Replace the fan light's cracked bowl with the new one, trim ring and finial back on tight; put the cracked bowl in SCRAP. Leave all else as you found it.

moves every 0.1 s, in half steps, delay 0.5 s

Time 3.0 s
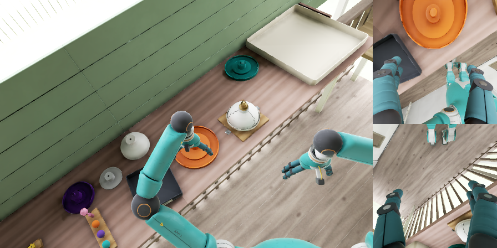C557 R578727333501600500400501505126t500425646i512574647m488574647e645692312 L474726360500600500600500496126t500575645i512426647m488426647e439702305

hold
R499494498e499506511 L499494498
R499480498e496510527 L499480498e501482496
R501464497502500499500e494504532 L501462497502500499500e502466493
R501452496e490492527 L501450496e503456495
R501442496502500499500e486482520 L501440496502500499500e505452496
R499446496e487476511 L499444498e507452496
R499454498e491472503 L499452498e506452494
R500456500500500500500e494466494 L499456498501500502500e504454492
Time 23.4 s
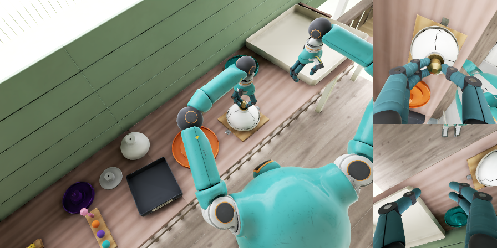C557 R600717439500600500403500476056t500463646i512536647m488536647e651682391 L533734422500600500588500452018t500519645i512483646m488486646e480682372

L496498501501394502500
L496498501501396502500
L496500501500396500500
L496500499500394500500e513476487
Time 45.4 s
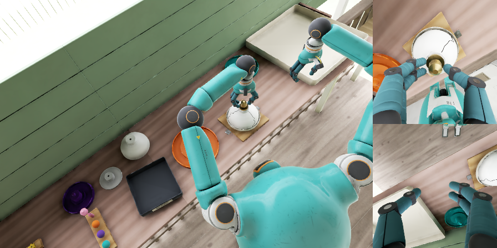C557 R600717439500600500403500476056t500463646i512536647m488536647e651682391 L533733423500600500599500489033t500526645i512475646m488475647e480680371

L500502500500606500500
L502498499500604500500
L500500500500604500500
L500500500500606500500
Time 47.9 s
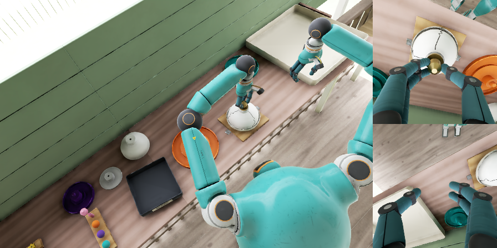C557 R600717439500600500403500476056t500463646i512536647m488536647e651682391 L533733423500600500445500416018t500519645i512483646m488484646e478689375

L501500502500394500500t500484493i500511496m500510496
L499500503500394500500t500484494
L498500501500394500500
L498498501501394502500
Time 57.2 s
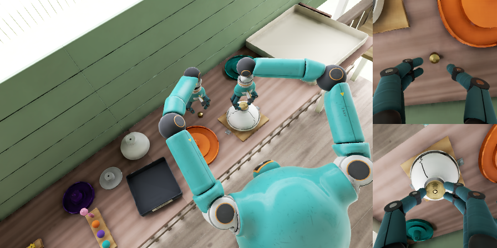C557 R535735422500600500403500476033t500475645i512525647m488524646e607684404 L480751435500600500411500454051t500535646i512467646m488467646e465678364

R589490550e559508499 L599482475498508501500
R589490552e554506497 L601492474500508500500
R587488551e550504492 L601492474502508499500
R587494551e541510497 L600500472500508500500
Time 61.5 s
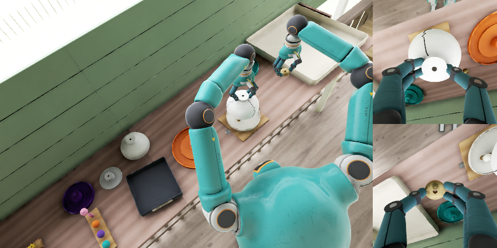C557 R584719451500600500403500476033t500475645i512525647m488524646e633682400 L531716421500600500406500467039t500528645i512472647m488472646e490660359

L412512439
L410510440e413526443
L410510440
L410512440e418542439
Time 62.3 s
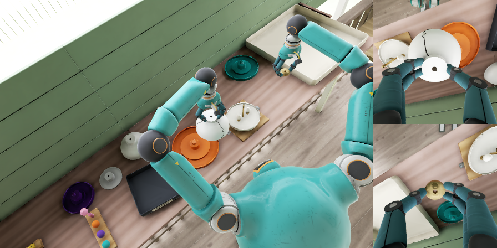C557 R584719451500600500403500476033t500475645i512525647m488524646e633682400 L494717395500600500405500467039t500528645i512472647m488472646e454656332

L412510439
L410510440
L412512439
Ri500490497 L412512441
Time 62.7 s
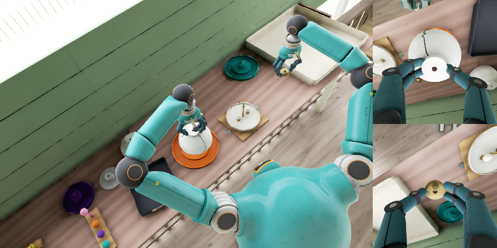C557 R584720451500600500403500476033t500475645i512525647m488524646e633682400 L474720381500600500405500467039t500528645i512472647m488472646e437667317

L412510441
L410510440
L410510440
L415514442
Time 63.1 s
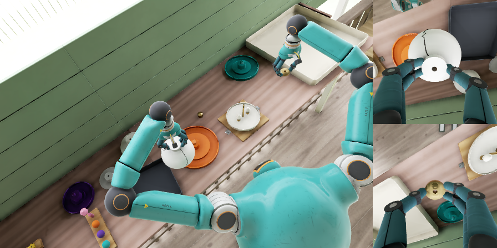C557 R584719451500600500403500476033t500475645i512525647m488524646e633682400 L455722368500600500405500467039t500528645i512472647m488472646e426680301

L431534452
L451554466e509524453
L473552484e510506467
L492540494e507500483
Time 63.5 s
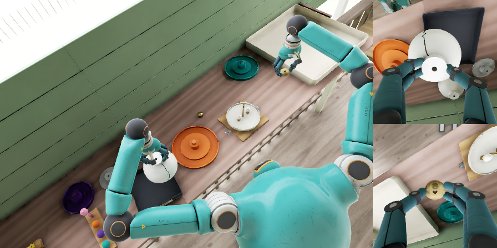C557 R584719451500600500403500476033t500475645i512525647m488524646e633682400 L436725354500600500405501467039t500528645i512472647m488472646e423694286

L500520500
L501504502
hold
hold
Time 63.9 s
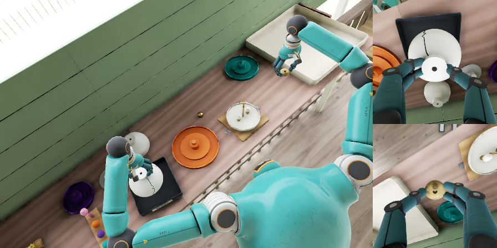C557 R584719451500600500403500476033t500475645i512525647m488524646e633682400 L420733343501600500405501467039t500528645i512472647m488472646e424703275

L515502501
L528506503
L526524502
L515542501
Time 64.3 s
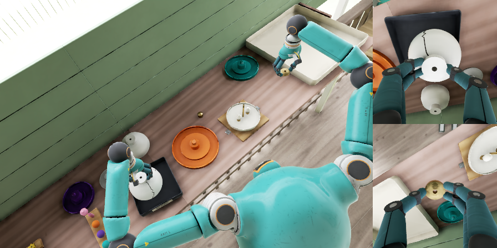C557 R584719451500600500403500476033t500475645i512525647m488524646e633682400 L419738342500600500405500467039t500528645i512472647m488472646e425703272

L506542500
L503532501
L500522500
L500514500
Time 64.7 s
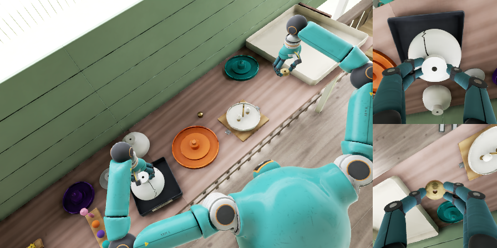C557 R584719451500600500403500476033t500475645i512525647m488524646e633682400 L422739343500600500405500467039t500528645i512472647m488472646e425703272

hold
L500502500
hold
hold
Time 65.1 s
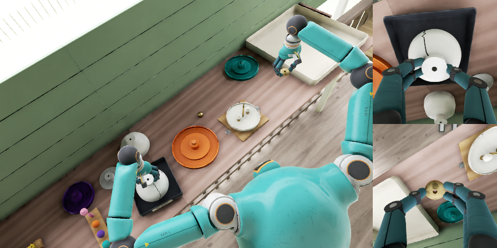C557 R584719451500600500403500476033t500475645i512525647m488524646e633682400 L424747343500600500406500467039t500528645i512472647m488472646e425704270

Lt500488497i500510497m500510498
L500498500t500496499i500504499m500503499
Lt500501500i500499500m500499500
L500494500t500502500i500498500m500498500
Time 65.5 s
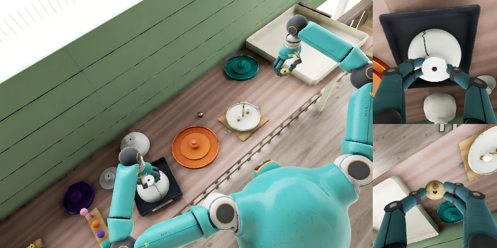C557 R584719451500600500403500476033t500475645i512525647m488524646e633682400 L424749343500600500405500467039t500528645i512472647m488472646e425704270

L500480500t500503500i500497500m500497500
L500462500t500504500i500496500m500496500
L500438500t500510500i500490500m500490500e494498515
L498422507
L487426530t500507500
L474442555
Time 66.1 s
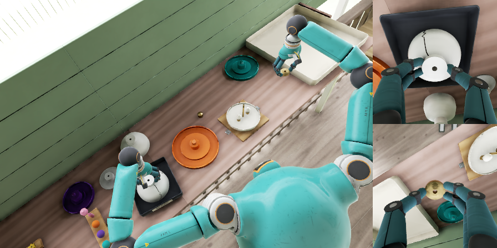C557 R584719451500600500403500476033t500475645i512525647m488524646e633682400 L424748343500600500406500467044t500531645i512470647m488470646e425704270

L464470575
L460494587
L457506591
L457506591
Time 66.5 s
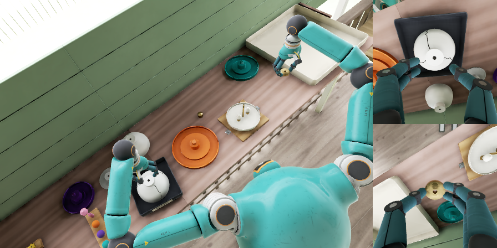C557 R584719451500600500403500476033t500475645i512525647m488524646e633682400 L424734344500600500405500467061t500539645i512461647m488462646e424702273

L457506591e508472586
L455506591e514474590
L456504593e520478597
L459508590
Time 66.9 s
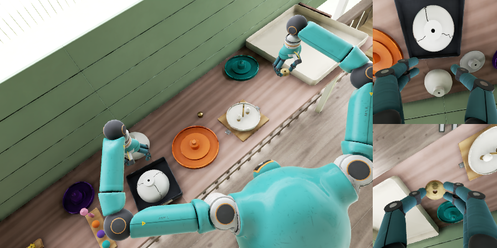C557 R584719451500600500403500476033t500475645i512525647m488524646e633682400 L415728361500600499405500467064t500541645i512460647m488460646e422693289

L463520578
L470534561
L482538534
L493532511
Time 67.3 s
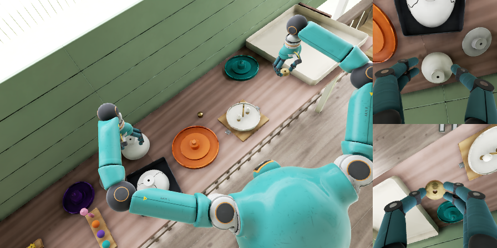C557 R584719451500600500403500476033t500475645i512525647m488524646e633682400 L405729381500600499406500467064t500541645i512460647m488460646e424687308

L498518501502500499500
hold
hold
hold
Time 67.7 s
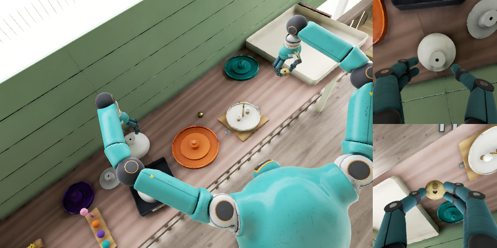C557 R584720451500600500403500476033t500475645i512525647m488524646e633682400 L398735396500600499406500467064t500541645i512460647m488460646e429687328

L495514497t500498500i500502500m500502500
L490528495t500492500i500506500m500506500
L490538497t500497500i500502500m500502500
L496540499t500491498i500507499m500507499
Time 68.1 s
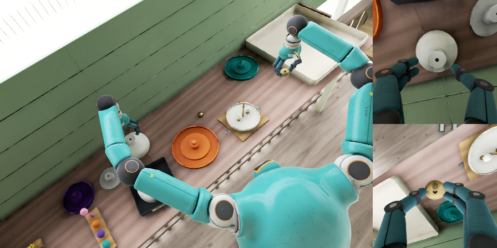C557 R584719451500600500403500476033t500475645i512525647m488524646e633682400 L398738396500600500406500467064t500541645i512460647m488460646e428689329

L497538499t500502500i500499500m500499500
L499530498
L500516500t500505501
hold
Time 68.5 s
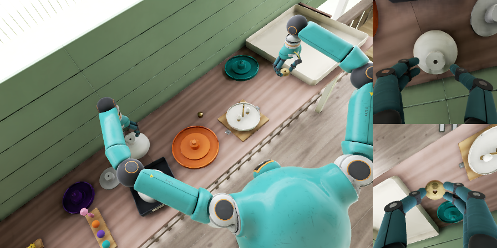C557 R584719451500600500403500476033t500475645i512525647m488524646e633682400 L397741396500600500406500467060t500539645i512462647m488462646e428690329

hold
hold
Lt500495500i500505500m500505500
hold
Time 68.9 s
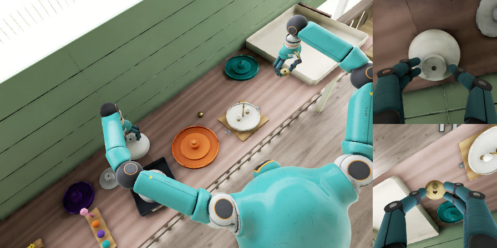C557 R584719451500600500403500476033t500475645i512525647m488524646e633682400 L396749396500600500406500467057t500537645i512463646m488464646e426693328

Lt500495500i500505500m500505500
Lt500495500i500505500m500505500
Lt500495500i500505500m500505500
Lt500495500i500505500m500505500
Lt500495500i500505500m500505500
Lt500499500i500501500m500501500
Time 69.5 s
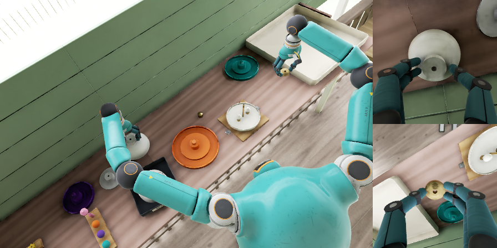C557 R584719451500600500403500476033t500475645i512525647m488524646e633682400 L396749396500600500406500467053t500535646i512466647m488466646e426693328

Lt500493498i500504499m500505499
Lt500487496i500509498m500509498
Lt500482494i500513496m500513496
hold
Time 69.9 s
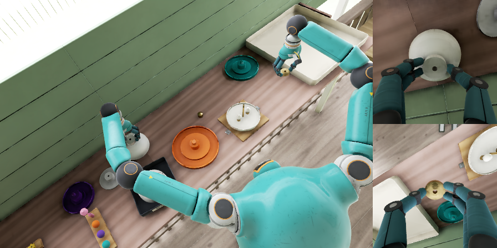C557 R584719451500600500403500476033t500475645i512525647m488524646e633682400 L396749396500600500406500467042t500530646i512471647m488471647e426693328

Li500513497m500513497
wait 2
L500480500
L500458500
L503428501
L507410502
L529410505
L558424510e519462500
L583450514
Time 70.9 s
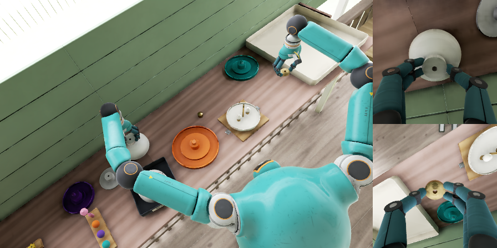C557 R584719451500600500403500476033t500475645i512525647m488524646e633682400 L396748396500600500406500467039t500528645i512472646m488472646e426692328

L601474517
L605488517498500501500
L606488519
L608490519
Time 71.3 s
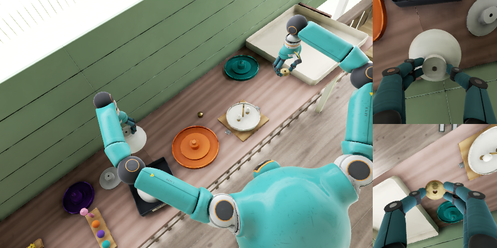C557 R584719451500600500403500476033t500475645i512525647m488524646e633682400 L399731396500600500406500467039t500528645i512472646m488472646e429687330

L608488520e520478514
L606490519
L606490519
L608488519
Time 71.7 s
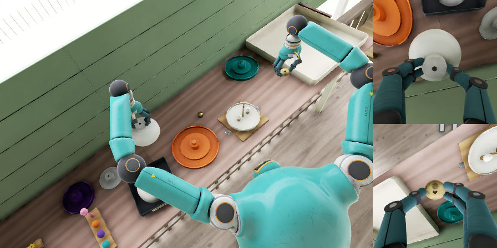C557 R584719451500600500403500476033t500475645i512525647m488524646e633682400 L419723400499600500405499467039t500528645i512472646m488472646e432681329

L608488519
L606488519
L606488519
L608490519e551476538
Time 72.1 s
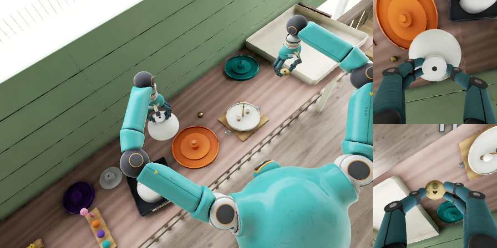C557 R584719451500600500403500476033t500475645i512525647m488524646e633682400 L442721405499600500406499467039t500528645i512472646m488472646e436677333

L606490519
L606488519
L606490519
L606488519
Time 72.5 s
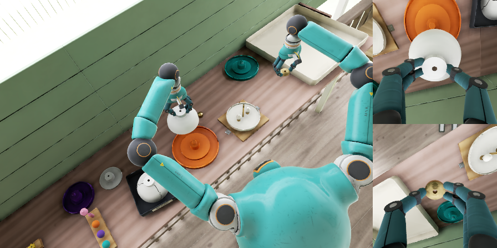C557 R584719451500600500403500476033t500475645i512525647m488524646e633682400 L466718410499600500406499467039t500528645i512472646m488472646e443673340

L606488519
L608490519
L606492519
L601498519
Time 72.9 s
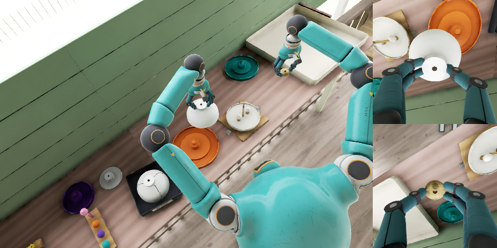C557 R584719451500600500403500476033t500475645i512525647m488524646e633682400 L489716414499600500405499467039t500528645i512472646m488472646e455669350

L590510516
L563534510
L534556506
L511568502
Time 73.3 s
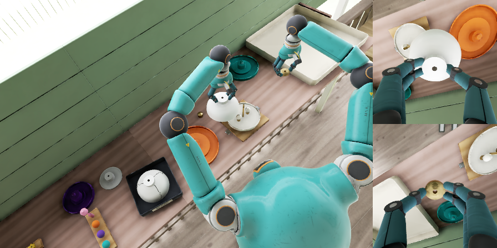C557 R584719451500600500403500476033t500475645i512525647m488524646e633682400 L513714419500600500406499467039t500528645i512472646m488472646e471667359

L503568501
L500556500
L500542500
L500522500
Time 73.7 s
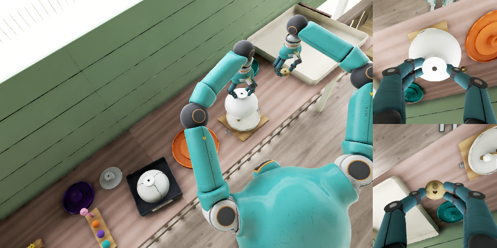C557 R584719451500600500403500476033t500475645i512525647m488524646e633682400 L530715422500600500405499467039t500528645i512472646m488472646e486669365

hold
hold
hold
L497500499
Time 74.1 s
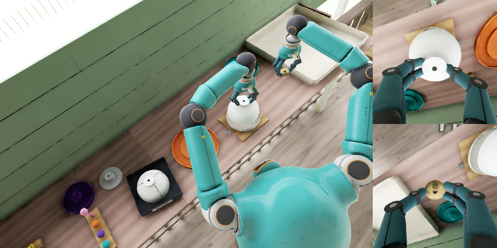C557 R584719451500600500403500476033t500475645i512525647m488524646e633682400 L533731423500600500405500467039t500528645i512472646m488472646e484673368

L497504499
L498506501
L500508500
L500510500
L500510500
